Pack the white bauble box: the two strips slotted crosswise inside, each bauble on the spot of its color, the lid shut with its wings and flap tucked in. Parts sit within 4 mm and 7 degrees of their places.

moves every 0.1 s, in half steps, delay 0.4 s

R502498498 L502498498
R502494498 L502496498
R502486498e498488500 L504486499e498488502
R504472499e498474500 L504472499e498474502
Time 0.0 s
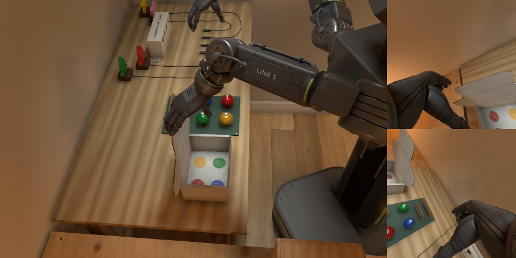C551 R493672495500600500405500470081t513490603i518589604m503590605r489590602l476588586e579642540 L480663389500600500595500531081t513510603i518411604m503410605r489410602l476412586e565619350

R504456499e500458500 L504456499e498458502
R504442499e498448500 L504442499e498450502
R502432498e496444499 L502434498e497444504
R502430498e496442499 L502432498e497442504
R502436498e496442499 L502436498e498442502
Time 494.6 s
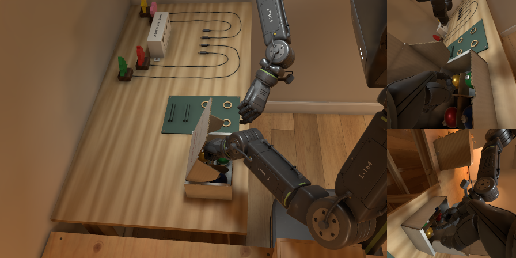C551 R515700422439579506490500401016t513519605i513560605m505536563r492534556l482533550e540625505 L495723397479596484549496413000t528434579i524407602m505466553r491468549l481469546e551660320

L500494498482544502500
L500496498482544502500
L502498498482544502500e455470506
L502498500480544501500
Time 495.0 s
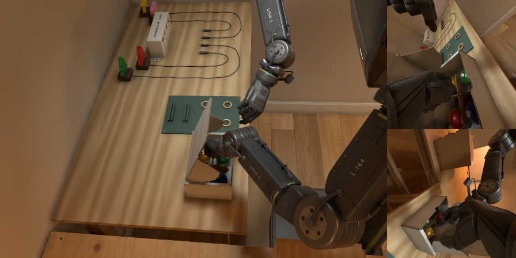C551 R515700422439579506490500401016t513519605i513560605m505536563r492534556l482533550e540625505 L495722396474594479529487405000t528434579i524407602m505466553r491468549l481469546e543655319

L504500501482544502500
L504500501482544502500
L504502501484540502500
L504504501488530502500
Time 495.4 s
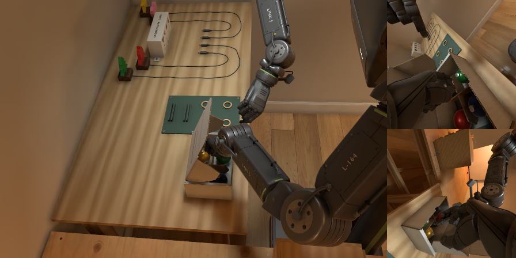C551 R515700422439579506490500401016t513519605i513560605m505536563r492534556l482533550e540625505 L495721396468592477505477403000t528434579i524407602m505466553r491468549l481469546e537651320

L506508501492520501500
L508512501
L508516499
hold
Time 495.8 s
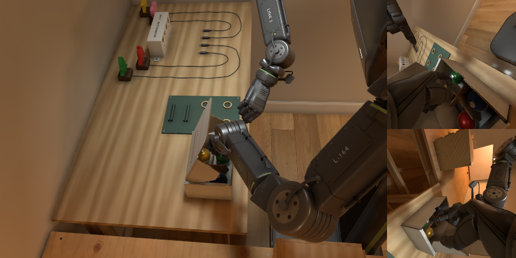C551 R515700422439579506490500401016t513519605i513560605m505536563r492534556l482533550e540625505 L495722396461589476483468407000t528434579i524407602m505466553r491468549l481469546e532648321

hold
hold
hold
L501498504498500502500
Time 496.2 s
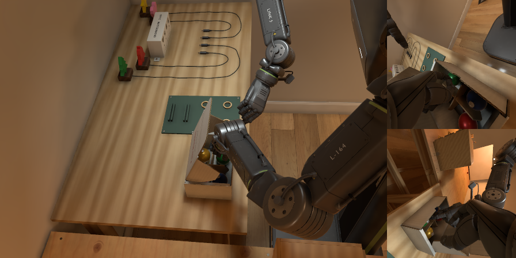C551 R515700422439579506490500401016t513519605i513560605m505536563r492534556l482533550e540625505 L495724396459588477477465409000t528434579i524407602m505466553r491468549l481469546e532648322

L501498508
L498498512
L499498510
hold
L501498504
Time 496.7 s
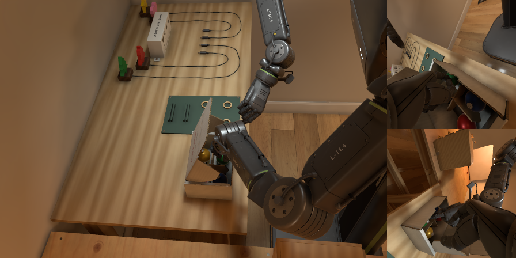C551 R515700422439579506490500401016t513519605i513560605m505536563r492534556l482533550e540625505 L495724396459588476477465409000t528434579i524407602m505466553r491468549l481469546e532649323

hold
L502498500
hold
hold
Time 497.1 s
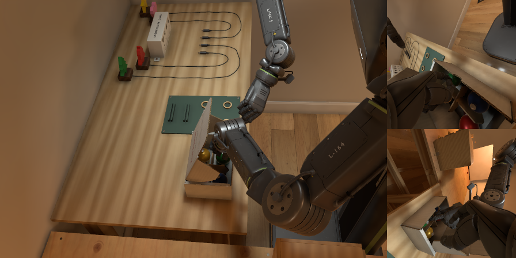C551 R515700422439579506490500401016t513519605i513560605m505536563r492534556l482533550e540625505 L495724398459588476477464409000t528434579i524407602m505466553r491468549l481469546e531649324

L503496496
L501492494502502498500
L499484492502500498500
L497474490506498501500
L500466486514492504500
L504462484521486507500
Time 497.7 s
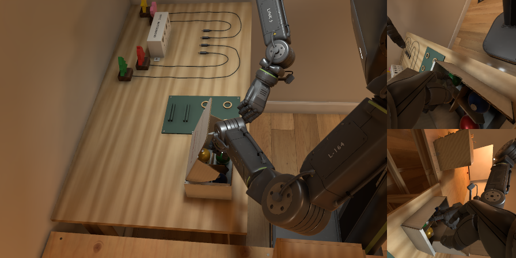C551 R515700422439579506490500401016t513519605i513560605m505536563r492534556l482533550e540625505 L495724398459588476477464409000t528434579i524407602m505466553r491468549l481469546e531649324

L511460481531480510500
L513458480537476513500
L513456478538474515500
L513456478540474516500
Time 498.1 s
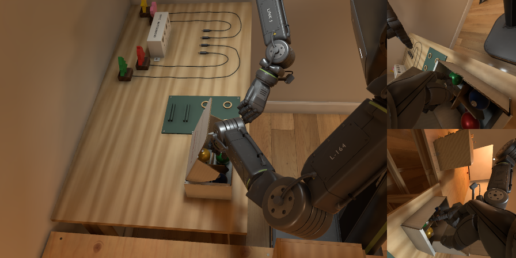C551 R515700422439579506490500401016t513519605i513560605m505536563r492534556l482533550e540625505 L495720396459589479479468407000t528434579i524407602m505466553r491468549l481469546e533647319

L513456480540474516500
L513456480540474516500
L515456480540474516500
L515456476538476515500
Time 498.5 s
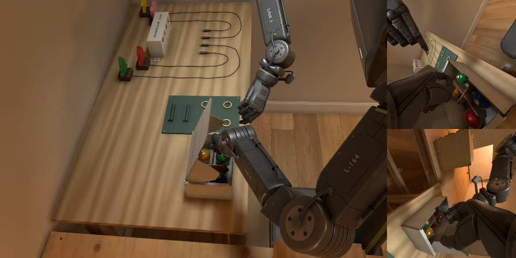C551 R515700421439579506490500401016t513519605i513560605m505536563r492534556l482533550e540625505 L496712393454589492495488401000t528434579i524407602m505466553r491468549l481469546e542647309

L521460461528478514500
L528464443517480510500
L537476422493486505500
L543488409474492500500
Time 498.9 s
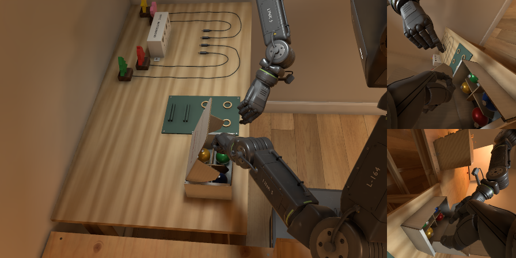C551 R515700421439579506490500401016t513519605i513560605m505536563r492534556l482533550e540625505 L498706391449586503508508401000t528434579i524407602m505466553r491468549l481469546e554648302

L542498401460496497500
L536504400457494492500
L519510406461484491500
L499514415469472488500
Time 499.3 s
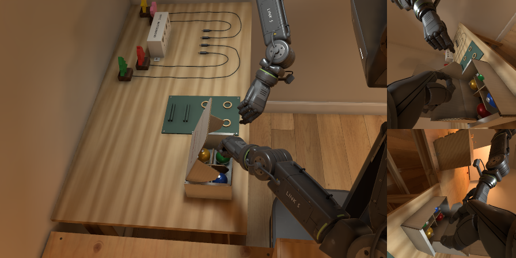C551 R515700421439579506490500401016t513519605i513560605m505536563r492534556l482533550e540625505 L503701379444583501517513402000t528434579i524407602m505466553r491468549l481469546e564644294

L479520431481460489500
L463520445489454490500
L456522454495450493500
L455520460497452494500
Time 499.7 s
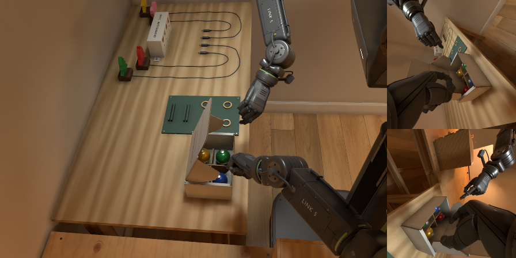C551 R515700421439579506490500401016t513519605i513560605m505536563r492534556l482533550e540625505 L506702365448583483522493403000t528434579i524407602m505466553r491468549l481469546e566637288

L462518467499458496500
L469514474499466496500
L482508483
hold
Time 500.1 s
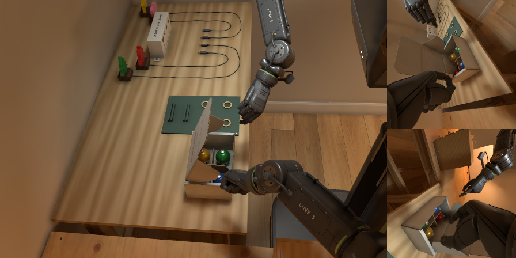C551 R515700421439579507490500401016t513519605i513560605m505536563r492534556l482533550e540625505 L501705355459584466545486412000t528434579i524407602m505466553r491468549l481469546e566640290

hold
L502500500
hold
hold
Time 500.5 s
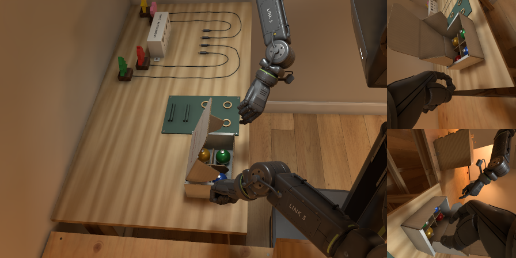C551 R515700421439579506490500401016t513519605i513560605m505536563r492534556l482533550e540625505 L496708350468585459559484421000t528434579i524407602m505466553r491468549l481469546e565643293

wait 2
Rt513506500i500506501m500500502r500500501
Rt533521493i500531497m499510527r500500514l500500504
Rt543538481i503548487m497546543r497522540l497507525
Rt531550467i508548480m498584525r494566539l489536537
Rt503552462m500583497r494583514l483563521
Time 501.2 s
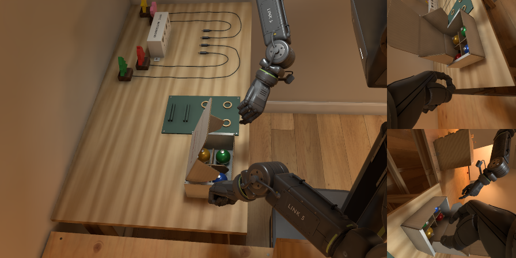C551 R515700421439579507490500401016t515520605i513561605m505536563r492534556l482533550e540625505 L496708350468585458559484421000t528434579i524407602m505466553r491468549l481469546e566643293

Rt490536472i506514489r497565490l484560500
Rt491515488i503505495m501510493l493536487
Rt495502500i502500500m500493505r500508493l500511493
Rt497493509i502492507m500458518r501482511l502498501
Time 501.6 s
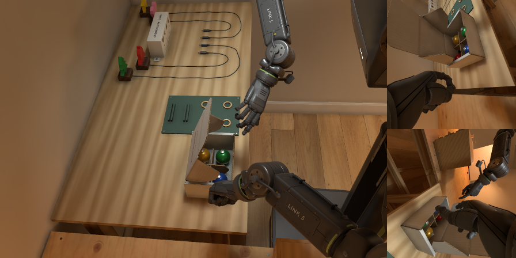C551 R515700421439579507490500401030t560569575i519613589m503611600r486589601l471563588e540625505 L496708350468585458559484421000t528434579i524407602m505466553r491468549l481469546e566643293

Rt490488514i502483513m500421497r504436510l507465512
Rt482484514i502480514m501421464r506416479l514437494
Rt483486510i501484510m501450451r505437454l514441468
Rt487492503i500490505r502475453l515468461
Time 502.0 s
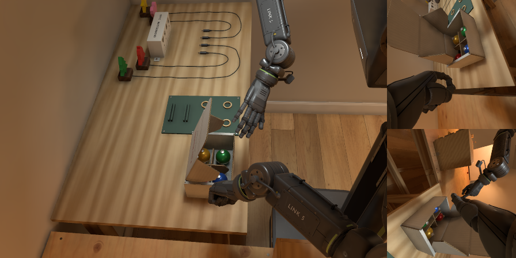C551 R515700421439579506490500401017t549584566i522616587m504612599r486614588l466598577e540625505 L496708350468585458559484421000t528434579i524407602m505466553r491468549l481469546e566643293

Ri500494502l506495474
Rt498498500i500497501m500500494l499500490
R500500498m500501496
R489506488501502496500t500499500r500500499l500500498
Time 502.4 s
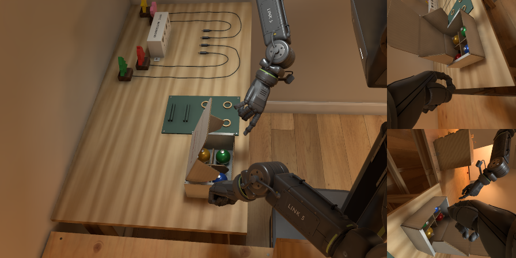C551 R515700421439579506490500401000t530568580i524595601m504533560r492531557l482531556e540625505 L496708350468585458559484421000t528434579i524407602m505466553r491468549l481469546e566643293

R477514475503506490500
R461522460504510484500m500500499
R452528449507512479500
R451530447509514475500
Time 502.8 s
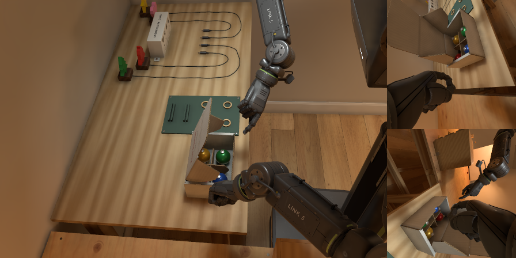C551 R515701421439579507490500401000t528566580i524592602m504534554r491532550l481531546e540625504 L496708350468585458559484421000t528434579i524407602m505466553r491468549l481469546e566643293

R454528451511514475500
R461526458511512479500
R466528467510510483500
R470528472512508485500e467488429
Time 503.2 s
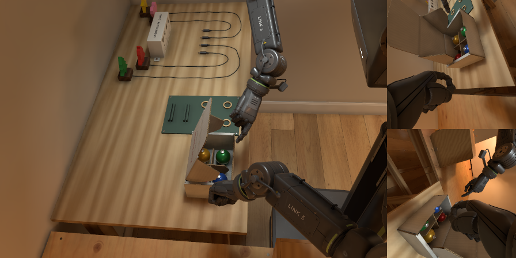C551 R508705414448584513484505401000t527566579i524592602m504534554r491532549l481531546e532625494 L496708350468585458559484421000t528434579i524407602m505466553r491468549l481469546e566643293

R471530474512506485500
R471532474512506487500e479498433
R471532474512506487500e488510442
R469532474512506487500e495520447
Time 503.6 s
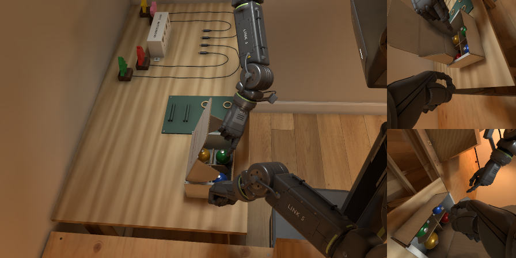C551 R501711408459589522479514403000t527566579i524592602m504534554r491532549l481531546e525623482 L496708350468585458559484421000t528434579i524407602m505466553r491468549l481469546e566643293

R471532476512506487500e499526447
R473530476512506487500e504530452
R477528479510504489500e508530457
R482526483e511530467
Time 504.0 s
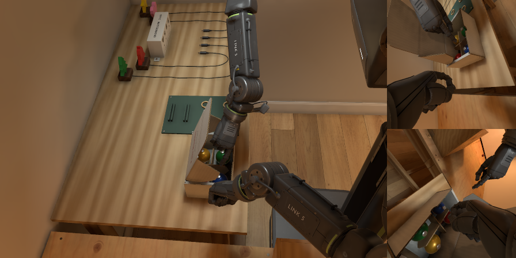C551 R497716404466590529477522405000t527566579i524592602m504534554r491532549l481531546e523624472 L496708350468585458559484421000t528434579i524407602m505466553r491468549l481469546e566643293

R487522490503502496500e511528477
R495520495e512528487
R498516500e512526498
R502514502e512524500
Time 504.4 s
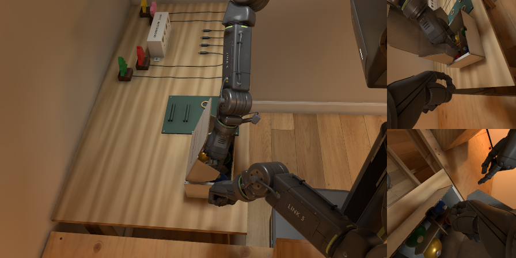C551 R493721401473590535476529407000t527566579i524592602m504534554r491532549l481531546e523629465 L496708350468585458559484421000t528434579i524407602m505466553r491468549l481469546e566643293

R502510502e510520501
Re508514501
hold
hold
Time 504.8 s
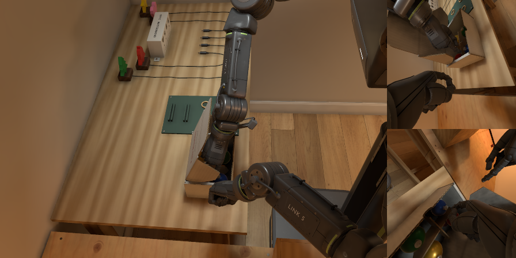C551 R492724400474590535476529407000t527566579i524592602m504534554r491532549l481531546e525633464 L496708350468585458559484421000t528434579i524407602m505466553r491468549l481469546e566643293

hold
hold
hold
R504498503
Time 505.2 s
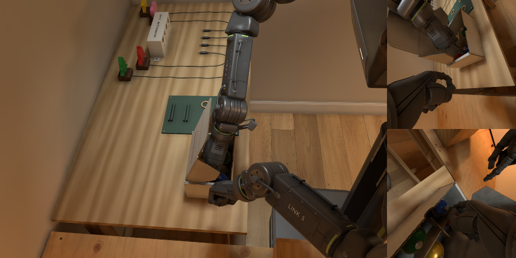C551 R492725400474590535476529407000t527566579i524592602m504534554r491532549l481531546e526634464 L496708350468585458559484421000t528434579i524407602m505466553r491468549l481469546e566643293

R503498504
hold
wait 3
R506500501502500500500
R510502501502502498500
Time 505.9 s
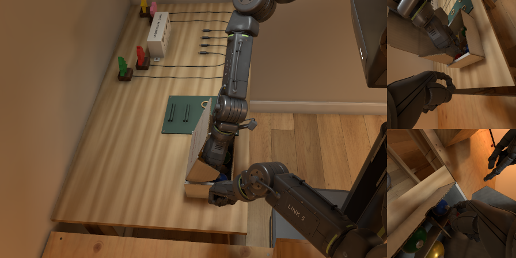C551 R492725401474590535476529407000t527566579i524592602m504534554r491532549l481531546e526634465 L496708350468585458559484421000t528434579i524407602m505466553r491468549l481469546e566643293

R514502502
R516500504
R513498506
R513498506
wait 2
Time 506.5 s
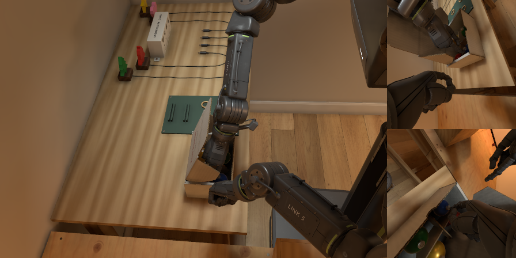C551 R493725401475590536475530408000t527566579i524592602m504534554r491532549l481531546e527635464 L496708350468585458559484421000t528434579i524407602m505466553r491468549l481469546e566643293

hold
hold
R500496502
R496492501498498502500
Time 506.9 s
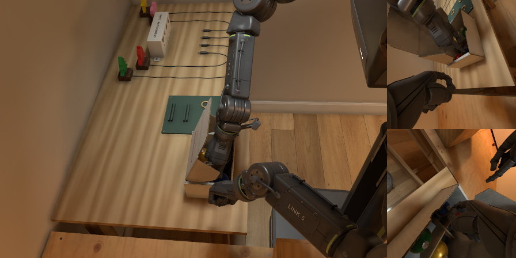C551 R495725401475590536475530408000t527566579i524592602m504534554r491532549l481531546e527635465 L496708350468585458559484421000t528434579i524407602m505466553r491468549l481469546e566643293

R496484501
R496478503496502501500
R497480504492508501500
R499486504486518502500
R500492502477526503500
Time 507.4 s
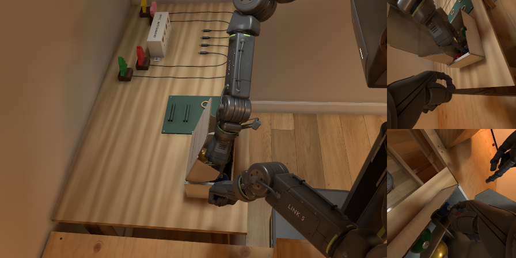C551 R494724401474590536476530408000t527566579i524592602m504534554r491532549l481531546e527634466 L496708350468585458559484421000t528434579i524407602m505466553r491468549l481469546e566643293

R502498502473532504500
R502500502469534506500
R502500502469534506500
R502500502469536506500
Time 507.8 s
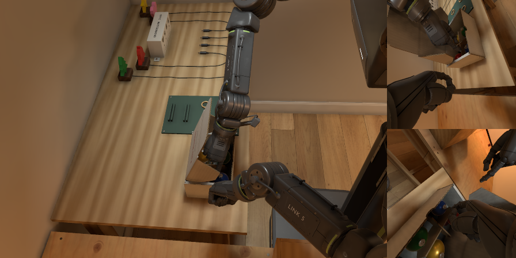C551 R493722401475591533470525408000t527566579i524592602m504534554r491532549l481531546e528635470 L496708350468585459559484421000t528434579i524407602m505466553r491468549l481469546e566643293

R502500502471536506500
R500504502473540506500
R500506502475540507500
R500508500477542505500e544544500
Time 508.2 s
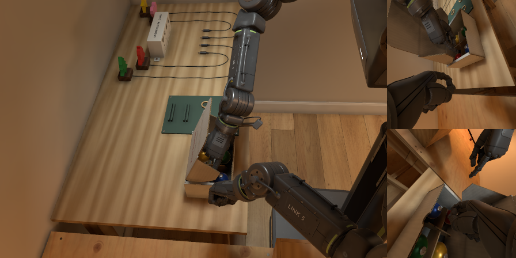C551 R493722401478595520451507413000t527566579i524592602m504534554r491532549l481531546e534642475 L496708350468585459559484421000t528434579i524407602m505466553r491468549l481469546e566643293

R498512498477542503500
R494516497480544501500
R491522495480544499500
R489524492482540498500
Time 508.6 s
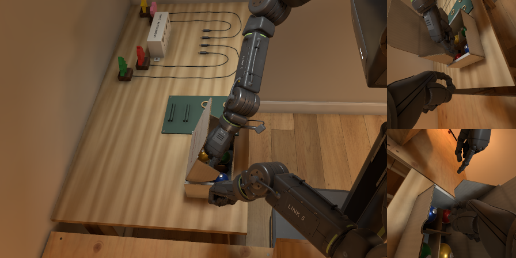C551 R493722400479597512435495424000t527566579i524592602m504534554r491532549l481531546e542650477 L496708350468585458559484421000t528434579i524407602m505466553r491468549l481469546e566643293

R489524492484536498500
R489520492488526498500
R491518493492518499500
R491516493
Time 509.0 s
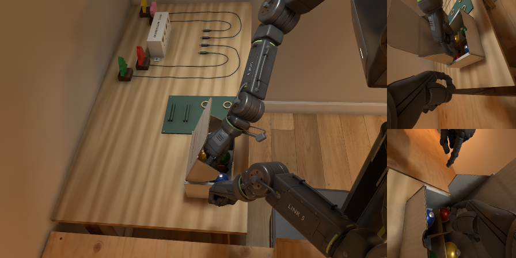C551 R492725399481598506419488443000t527566579i524592602m504534554r491532549l481531546e548656474 L496708350468585458559484421000t528434579i524407602m505466553r491468549l481469546e566643293

R493514495
R494508497
hold
hold
